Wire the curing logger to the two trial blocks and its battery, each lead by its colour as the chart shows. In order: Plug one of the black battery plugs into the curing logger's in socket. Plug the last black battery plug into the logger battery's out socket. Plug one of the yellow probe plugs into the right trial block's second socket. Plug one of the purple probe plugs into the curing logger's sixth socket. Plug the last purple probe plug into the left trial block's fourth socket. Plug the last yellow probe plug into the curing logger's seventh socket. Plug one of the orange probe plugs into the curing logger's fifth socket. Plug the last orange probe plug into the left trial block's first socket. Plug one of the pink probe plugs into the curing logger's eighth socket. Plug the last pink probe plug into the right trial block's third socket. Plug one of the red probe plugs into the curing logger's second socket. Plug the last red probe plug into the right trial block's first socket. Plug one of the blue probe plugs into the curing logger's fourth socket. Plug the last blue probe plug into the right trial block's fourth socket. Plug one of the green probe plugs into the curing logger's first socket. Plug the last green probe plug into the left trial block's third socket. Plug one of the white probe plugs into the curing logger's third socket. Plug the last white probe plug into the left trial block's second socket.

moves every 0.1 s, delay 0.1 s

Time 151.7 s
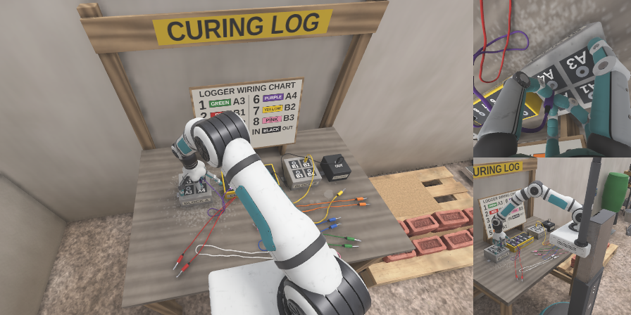C549 R460717398513599503476500597009t500487632i589471645m506508630r493512632l411471645e494583337

hold
hold
R502502500500500502500t500508495i501500500m497498498r504492494l499500500
R502504500499500504500t500512491i502500499m495494495r506488491l498500499
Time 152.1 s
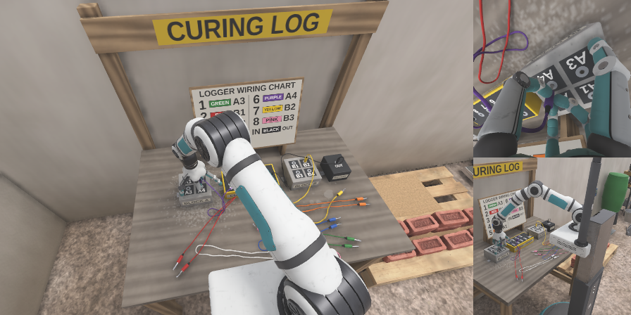C549 R460717398512599503476500597009t500487632i589471645m506508630r493512632l411471645e495583337

R502504500499500505500t500513489i501500500m494493493r507487489l499500499
R502505499499500504500t500510492m496495495r505490492
R502504499499500503500t500504498m499498499r502497498l501500500
R502500499t500499500i499500500m500501500r500501500l500500501
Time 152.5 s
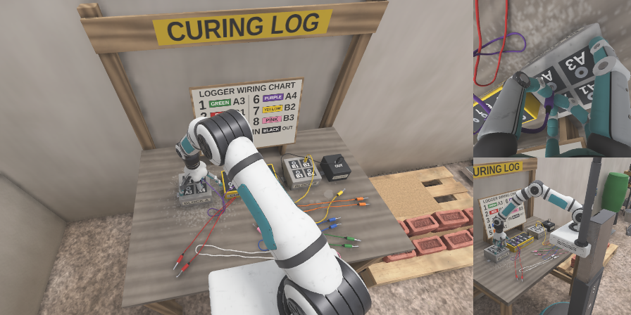C549 R459718398507600502476500597008t500487632i590471644m506507630r493511631l410471644e496583338

R503492499500500503500m500501500
R504484499500500504500t500499500m501502500r499501500
R503480499499500503500t500499500r499501500l501500500
R502482499499500502500t500497499i502499499m502503500r498502500l499500499
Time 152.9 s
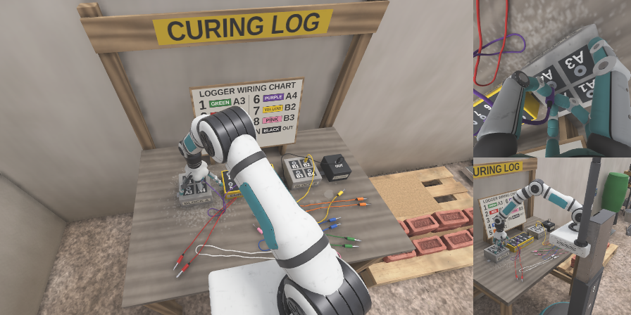C549 R460717397503600501476500597011t500485633i589471645m507508630r493513632l409471645e498580337

R501489498i503499499m502503500l497499498
R501495499500500501500t500498500i513496493m502504502r498502501l487496492
R501499499i515495491m502503502r498501501l486495491
Rt500501500i519494487m500501502r499498500l481494486
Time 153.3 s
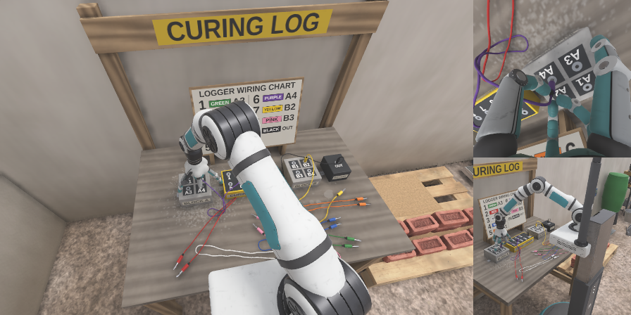C549 R460711397500600500476500597017t500482632i594469643m509512630r491515632l406469643e499577336

Rt500505500m498498501r502496500l487496490
Rm497497501
Rt500505500m497497500r503496500
Rt500505500m497496500r503496500
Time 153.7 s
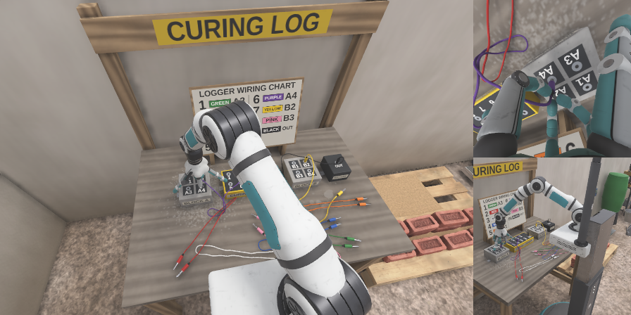C549 R460711397500600500476500597015t500485632i612463630m509512632r491512632l388464630e500577336

Rt500505500m497496500r503496500
Rt500505500m497496500r503496500
Rt500505500m496496500r504495500
Rt500499500m495495501r501499499
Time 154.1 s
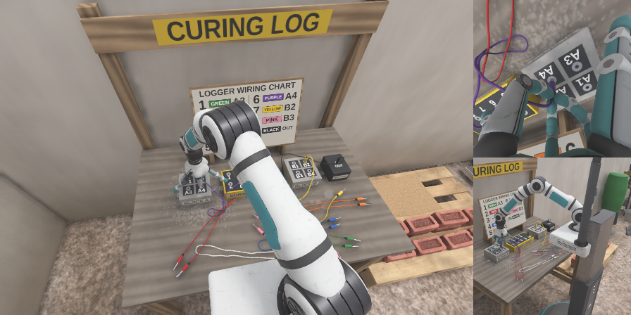C549 R460711397500600500476500597005t500491632i612463630m507508633r493508633l387463629e500577336

Rt500503498m497498497r503497497
R501501499t500506496i500501500m496497495r504495495l502500502
R501504499i499501501l503501502
R501507499i498501501l503501503
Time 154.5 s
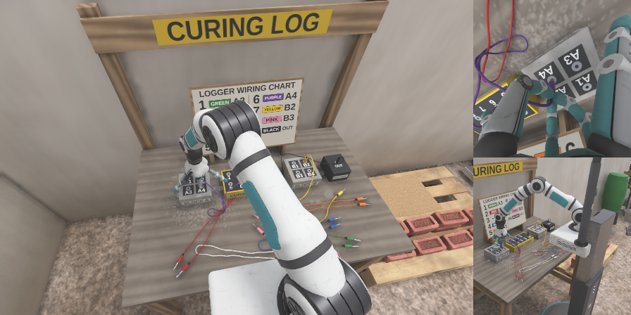C549 R460711397500600500476500597002t500492633i611464631m505506634r494508634l387464629e500577336

R502510499m496496496l503501502
R502513499t500506496i500499500m496495496r504494496l505502504
R501514499i501499499m495495495l504501503
R501514499t500507495r505493495l505501504
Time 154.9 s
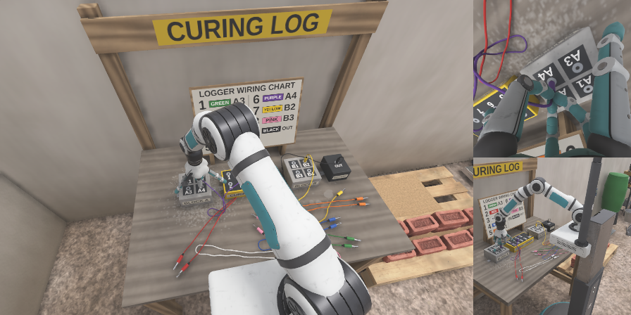C549 R460714398500600500476500597002t500492633i606466635m506506634r494508633l392465633e499579338

R502513499
R502516499t500509495i499501501m494494495l504501503
R502515499t500510494i498501502m494494494r506492495l503501502
hold
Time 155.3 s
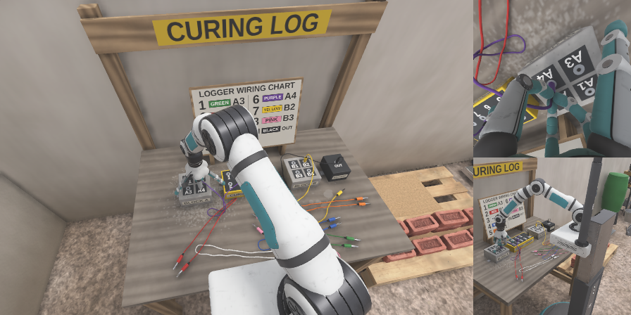C549 R459716398500600500476500597003t500490633i607465634m506507633r494508633l397466637e498581339

R502512499t500512493m493492494r506491494l503501502
hold
R502511499t500512492m493492493r506491493l503501502
R502507499t500507495i501500499m496496495r504495495l498500499
R502503499t500498498i504499496m501503498r498502498l491498493
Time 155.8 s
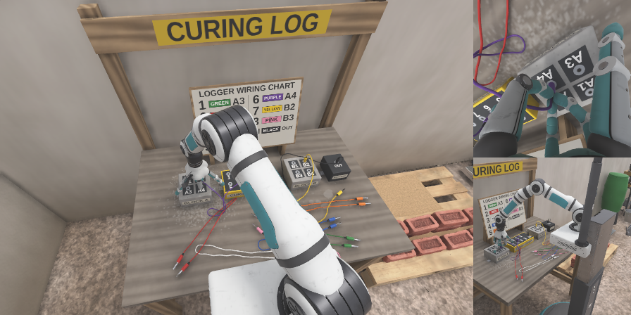C549 R459716398500600500476500597003t500490633i605466636m506506633r494508633l401467640e498581339

R502500499t500492500m505508500r495507500l488496491
R502494499t500490501i506498495m506509501r494507501l489496491
R502480499t500491502i505498496m505508502r495507502
R502466499t500498501m501502501r499501501
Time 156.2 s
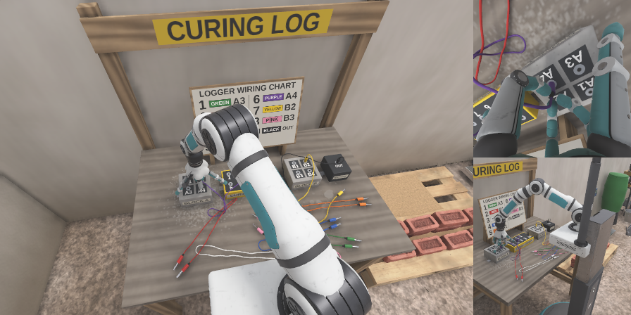C549 R460715397500600500476500597019t500482633i607465635m510514633r490514632l388464630e499580337

R503454498t500498500i504499496m501502500r498502500
R507448498t500496500i504499496m503504500r497504500
R526460497t500492500i503499497m505507500r495507500
R547478496r496506500
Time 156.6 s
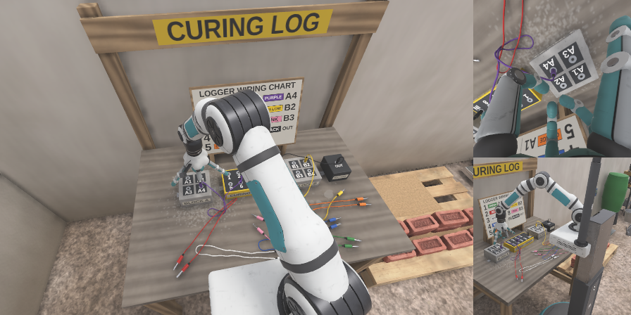C549 R462695397500600501476499597028t500478633i612464630m513517633r487517633l387463629e503568332

R559494495m503504500r497504500
R561502494
R561506493
R561506493t500503500m499498500r501499500
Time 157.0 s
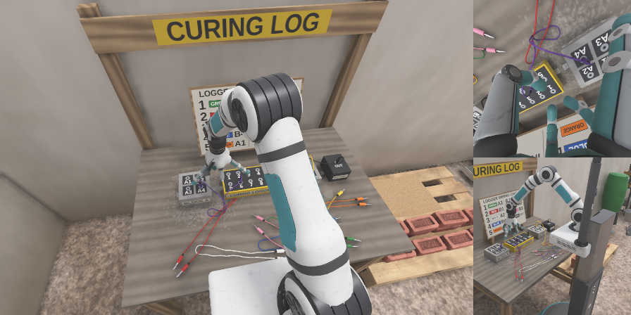C549 R484693395500600500476500597039t500473633i613464629m516522633r484522633l387463629e514558330

R562506494500501499500t500506500m497496500r503496500
R562506494m497496500
R562506494t500505500m497496500r503496500
R562506493t500501499m499499499r501499499
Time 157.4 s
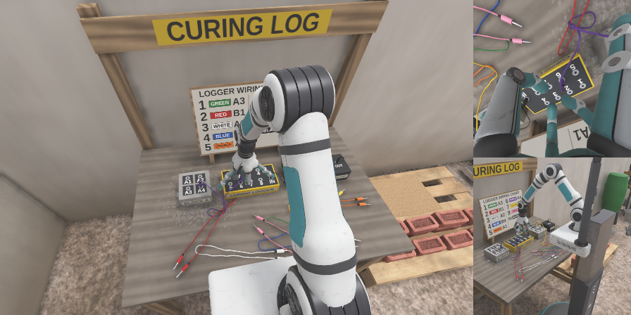C549 R513697392500600500477500597030t500478633i613463629m514519633r486519633l387463629e526554330

R562505493500501500500t500506496i497501503m496495497r503495497l502501502
R562505494t500501500i501500500m499498500r501498500l500501500
R562506494t500503498i498500501m498497498r502497498l501501501
R561506494t500498502i501500499m500501501r500501502l499500499
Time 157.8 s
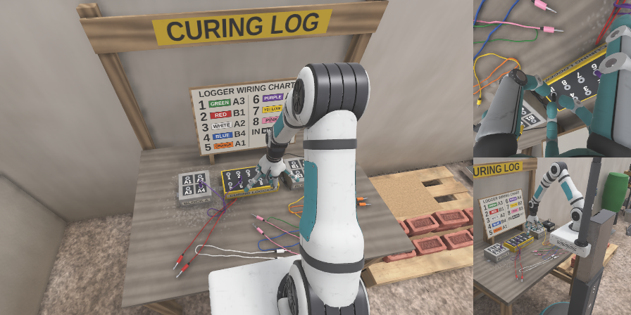C549 R540699390499600500478500598022t500482631i612464630m512516632r488516631l388464630e540553331

R561506494500501499500i502499498m500501501r500501501l499499499
R561506493
R561506493i503499497
R561506494i501500499
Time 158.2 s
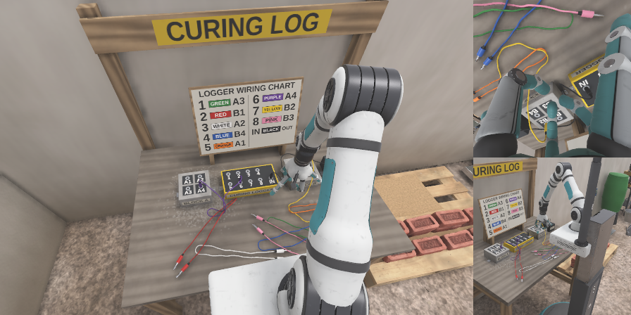C549 R563702387499600500479500598024t500480633i612464630m511516632r488516632l387463629e553555331

R561506494
R560508494
R553518494500501499500
R543530495
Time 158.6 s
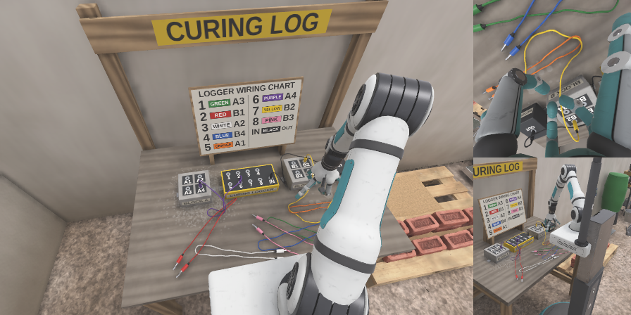C549 R593706385499600500479500598024t500480633i613463629m511516633r488516632l387463629e567559331

R525541497
R508544499
R499530499
R498511499
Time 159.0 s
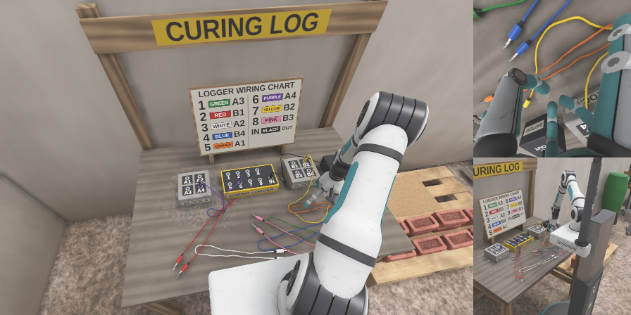C549 R602722384500600499479500598024t500480633i613463629m511516633r488516632l387463629e577572337

R499501499
hold
hold
hold
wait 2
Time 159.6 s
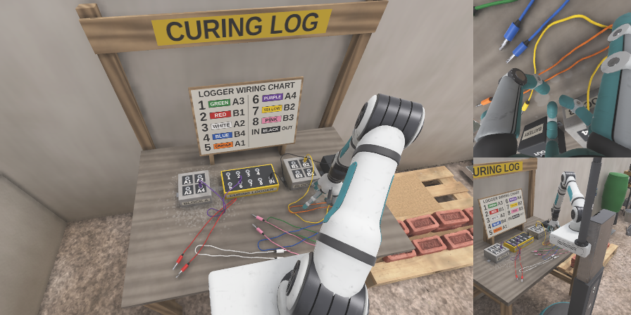C549 R602725384500600500479500598024t500480633i613463629m511516633r488516632l387463629e578574338

R498499499
hold
hold
hold
R501517503500501500500
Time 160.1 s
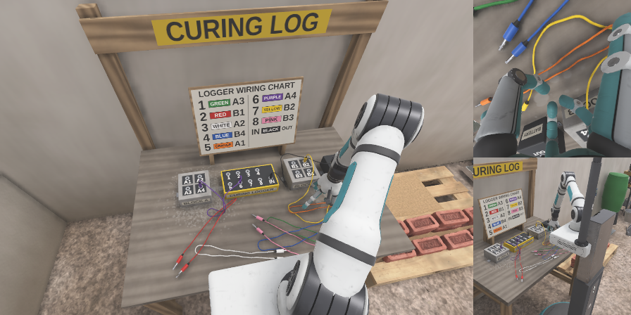C549 R601725384500600500479500598024t500480633i613463629m511516633r488516632l387463629e577574338

R503534506
R502536506500501500500
R502528504
R500518500
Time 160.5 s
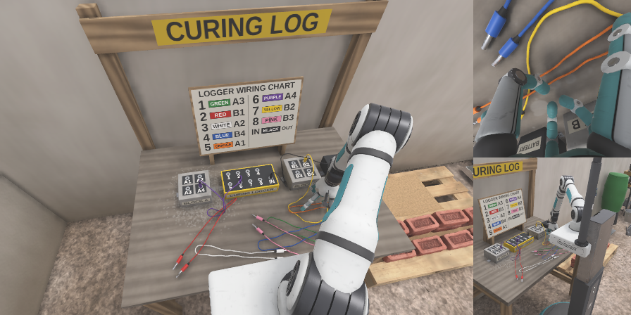C549 R602735386500600499480501598024t500480633i613463629m511516633r488516632l387463629e579584343

R500509498
R500504499
hold
hold
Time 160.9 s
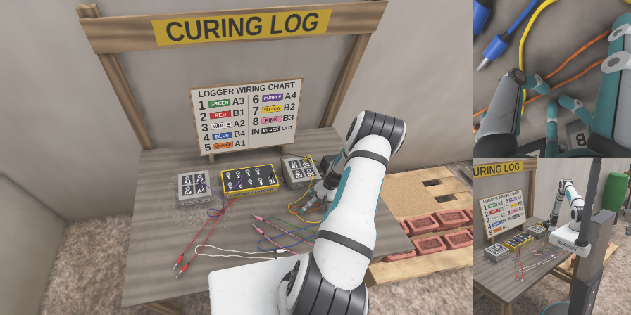C549 R602742386500600500481500598024t500480633i613463629m511516633r488516632l387463629e580589344

Rt500502500m499498500r501499500
Rt500505500m497496500r503496500
Rt500505500m497496500
Rt500505500m497496500r503496500
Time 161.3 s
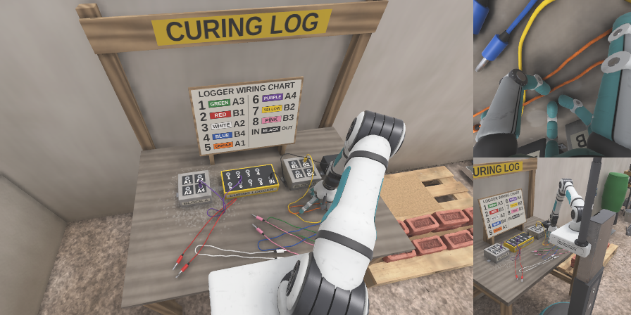C549 R602742386500600500481500598022t500481633i613463629m511515633r489516632l387463629e580589344

Rt500505500m497496500r503496500
Rt500505500m497496500r503496500
Rt500505500m497495500r503496500
Rt500505500m497495500r503496500
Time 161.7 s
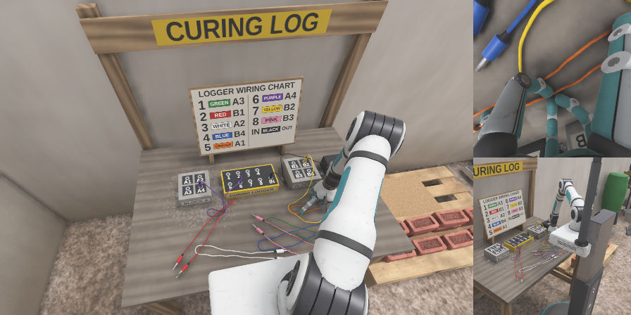C549 R602742386500600500481500598008t500489633i613463629m507510633r493511633l387463629e580589344

Rt500505500m496495501r503496500
Rt500506500m495494501r504495501
Rt500504499m495494500r505494501
Rt500501498m498499497r506493499
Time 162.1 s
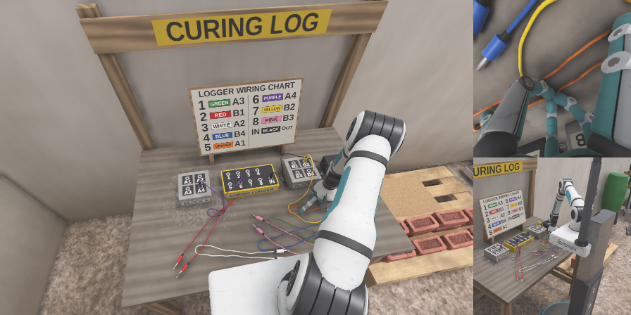C549 R602742387500600500481500598001t500493635i613463629m506506635r494507635l387463629e580589344

Rt500506495i499500501m496496496r504496496
Rt500509493i496501504m494494495r506495494l503501502
R499502498t500512491i494502505m492492493r507494492l506502505
Ri493502506m492492493l506502505
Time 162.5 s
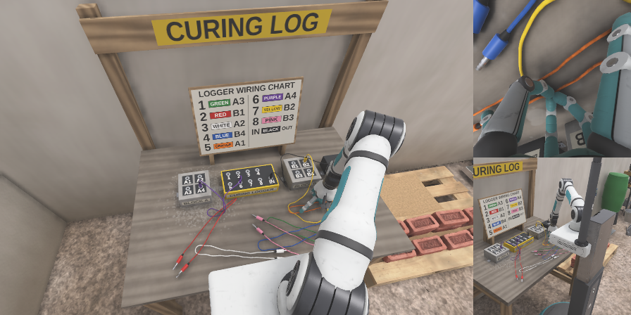C549 R602742387500600500481500598000t500492635i612464630m506505636r494505636l388463630e580589344

Ri494502505l506502505
Ri494502505l506502505
Rl506502505
Ri494502505l506502504
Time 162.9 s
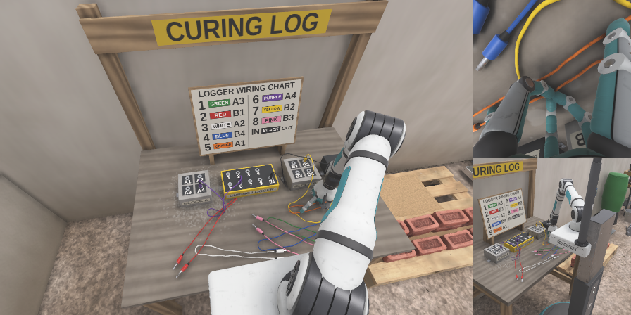C549 R602742387500600500481500598000t500493635i609465633m505505635r494505636l395466636e580589344

Rl506502504
R499500499l506502504
R498493498i493502505l506502504
R496484498i493502506l506502504
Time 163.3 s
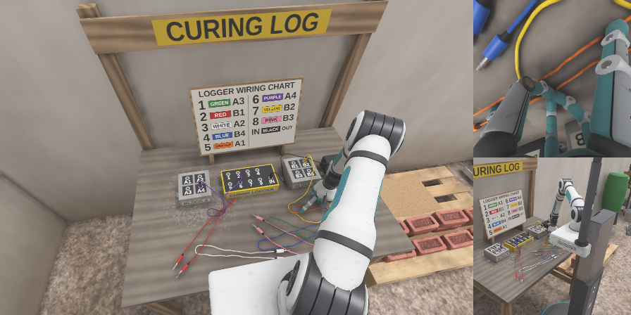C549 R602742387500600499481501598000t500493635i608465634m505505636r494506636l398467638e580589344

R492475498i494502505l506502504
R487468496i494502504l505502503
R481465496i497501502
R475465496i500500499
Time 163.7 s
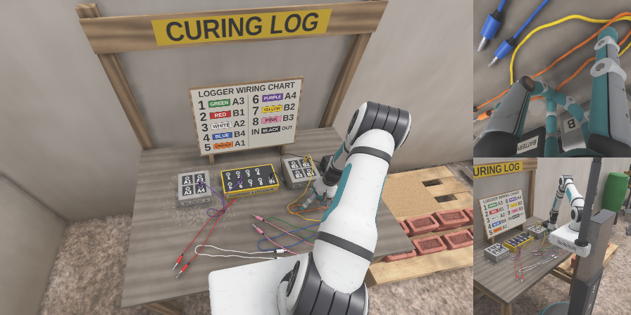C549 R599732386500600500481500598000t500493635i600468640m505504636r494506636l405469643e577580342

R470469496l502501501
R467473495
R464479494
R461485494l502500500
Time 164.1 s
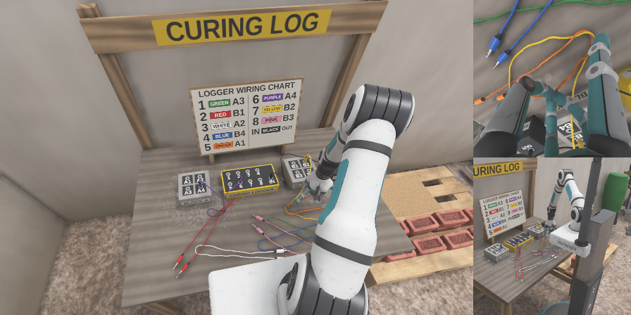C549 R587719384501600500481500598000t500493635i595469643m505504636r494506636l408470644e568567338

R458493493
R457499493l502500501
R459505493
R461511493l501501501
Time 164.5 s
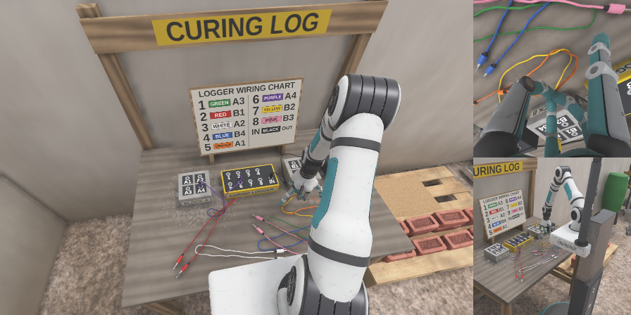C549 R569715382501600500481500598000t500493635i595469643m505504636r494506636l410470644e558562337

R467522494
R475530496
R482534497
R487532498
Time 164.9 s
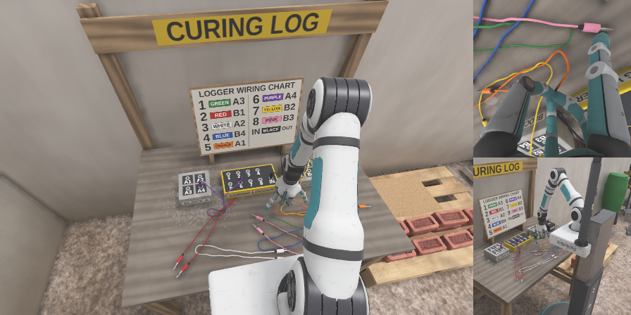C549 R555724380501600499481501598000t500493635i595469643m505504636r494506636l411471645e550567342

R491527498
R493521499i504499497m493493493
R496511499t500503494m498499496r503498495l494498497
R499503499t500489497i510497493m506511498r495509497l484495490
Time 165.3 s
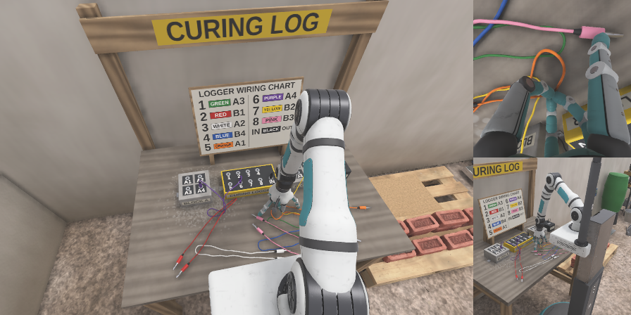C549 R550735379500600499481501598000t500493635i595469643m505504636r494506636l411471645e547577348

Rt500479499i515495489m511517500r488518500l483494489
Rt500479500m511518500r489517500
Rt500488500i508497493m508512499r493511499l489496491
Ri504499496
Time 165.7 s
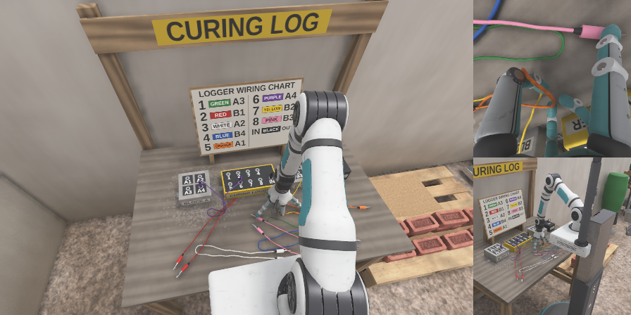C549 R549737379500600500481500598032t500475633i606466635m514518634r486519634l394466635e547578349

Ri505498495m501502499
hold
R500497499
R500494499
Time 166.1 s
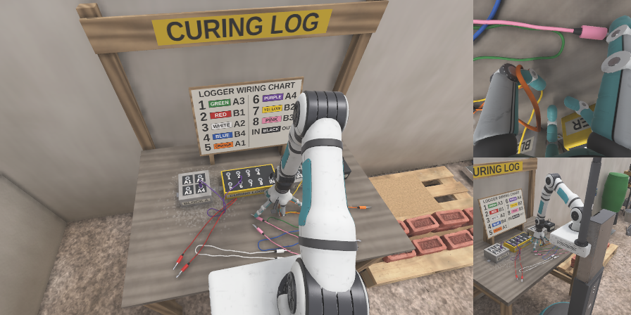C549 R549737379500600500481500598042t500471633i611464631m517524632r483524632l388463630e547578349

R501490499
R501487499
R500480499
R500475499
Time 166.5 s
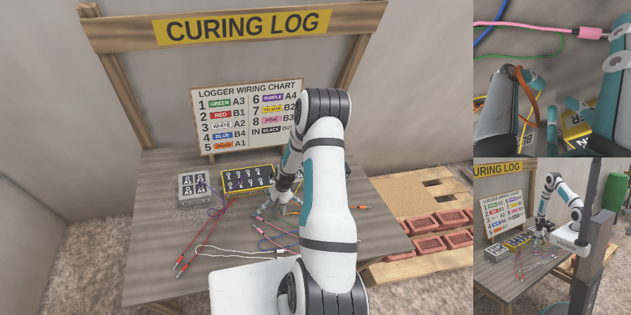C549 R549734379500600500481500598042t500471633i613463629m517524632r483524632l387463629e547574347

R500473500
R501475499
R501485500
R501495499
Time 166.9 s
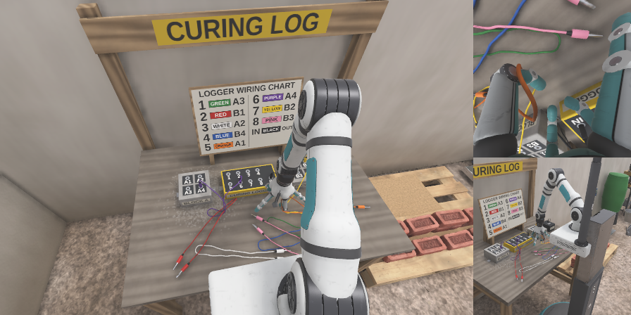C549 R549723380500600500481500598042t500471633i613463629m517524632r483524632l387463629e547566342

hold
hold
R500499499
hold
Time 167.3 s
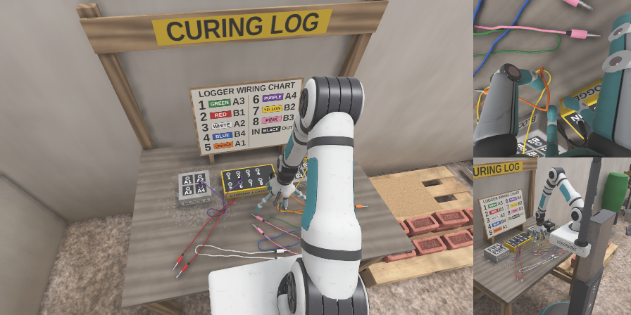C549 R549722380500600500481500598042t500471633i613463629m517524632r483524632l387463629e547565341

hold
hold
R502500499t500497500m502502500r498502500
R503499498t500494504m504505504r496505504
R503499498t500491507m506508508r494507508
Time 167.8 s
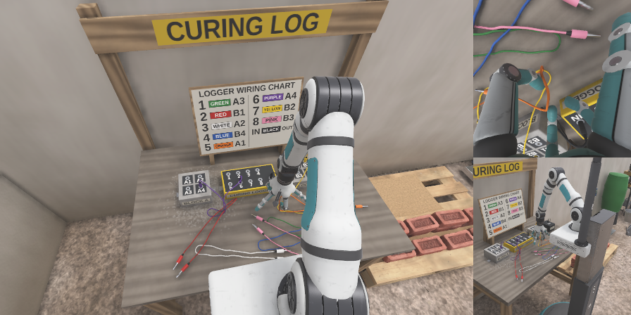C549 R550722379500600500481500598045t500469633i613463629m518525633r482525633l387463629e547565341

R504499498t500490511m506509511r495506509
R505499498t500492509m505507509r495507509
R505498498
R506497498m501501502
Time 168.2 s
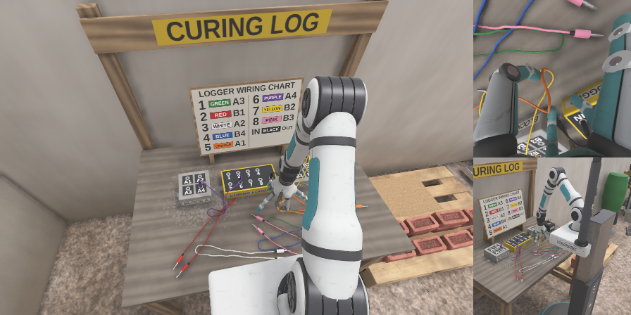C549 R551722379500600500481500598069t500458645i613463629m525535644r475534644l387463629e548565341

R507496498
R507494498
R507492498
R508490498
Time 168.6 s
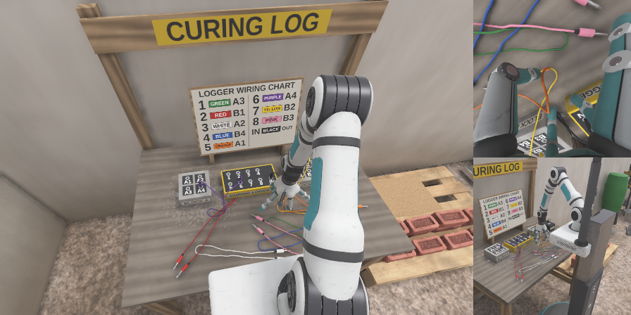C549 R554720378500600500481500598071t500457646i613463629m525535645r474535645l387463629e549563340

R510487499
R512484500
R513482500
R515482501
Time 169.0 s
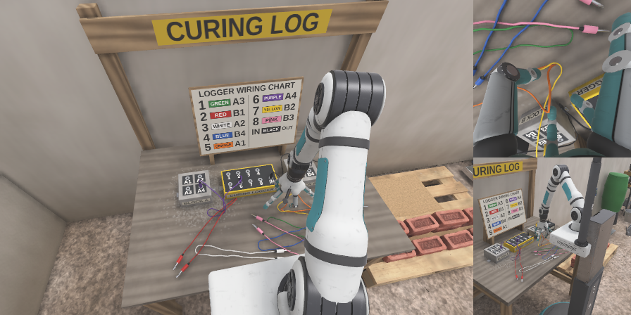C549 R558715378500600500481500598071t500457646i613463629m525535645r474535645l387463629e551560336

R516484501
R513488501
R510492500
R506495501
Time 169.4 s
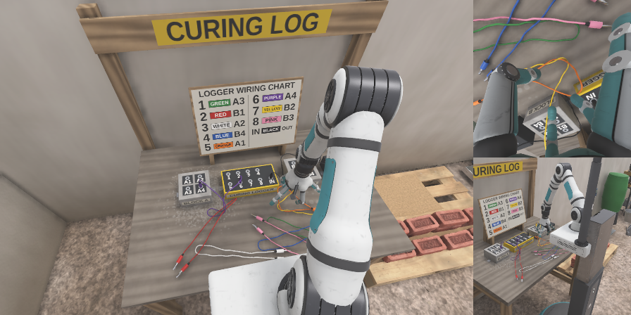C549 R564708379500600500481500598071t500457646i613463629m525535645r474535645l387463629e554556332

R503497500
hold
R501499499
hold
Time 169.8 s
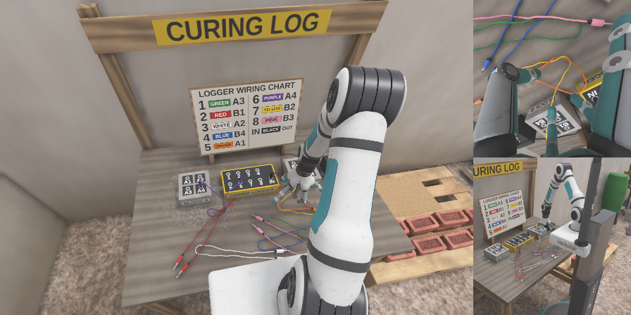C549 R565707379500600500481500598071t500457646i613463629m525535645r474535645l387463629e555555332

hold
hold
hold
hold
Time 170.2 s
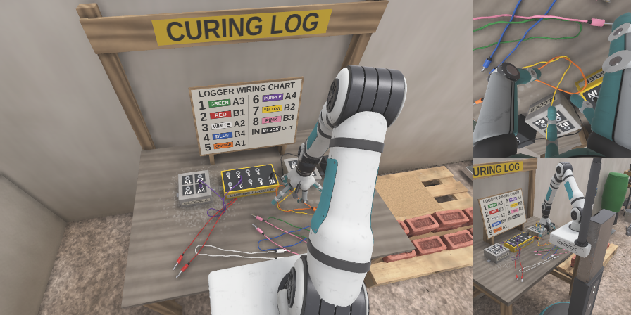C549 R565707380500600500481500598071t500457646i613463629m525535645r474535645l387463629e555555332

R501500499
hold
hold
hold
R516502503500514500500t500503496m498497496r502497496
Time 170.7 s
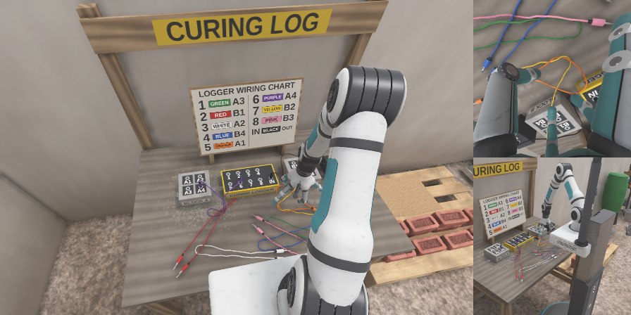C549 R566708380500600500481500598071t500457646i613463629m525535645r474535645l387463629e555555332

R532505507500528500500t500507492m496494492r504494492
R536507509500535500500t500509489m494492489r506492489
R533506508501536500500t500510491m494492491r506492491
R529505507501537500500t500509495m494492495r506492495
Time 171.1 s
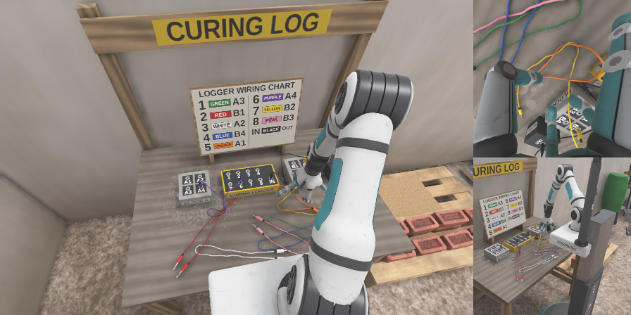C549 R576710382500600499515501599056t500464638i613463629m521529638r479529638l387463629e561559333

R526504506500537500500t500507498m494491498r506491498
R525504505500537500500m497495499r504495499
R525504506500537499500t500503500m497495500r503495500
R524504506500536499500t500504500r502497500
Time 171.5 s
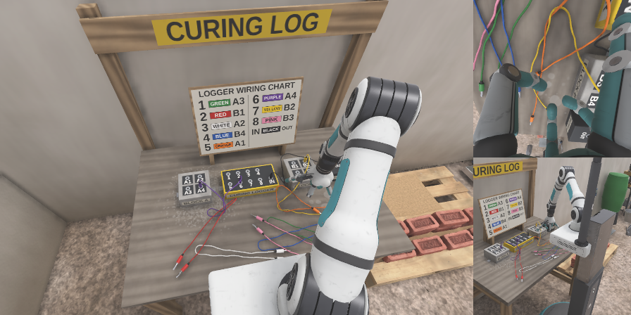C549 R588712385499600500566500576034t500474633i613463629m514520633r486520633l387463629e568563335

R523504506500536500500t500503499m499500499r500500499
R523504505500537500500t500505498i498501502m498498498r502498498l501500501
R523504505500537499500t500502500i501500500m499499500r501500500l500500499
R523504505501537499500t500501499i499501501m499498499r502498499l501500501
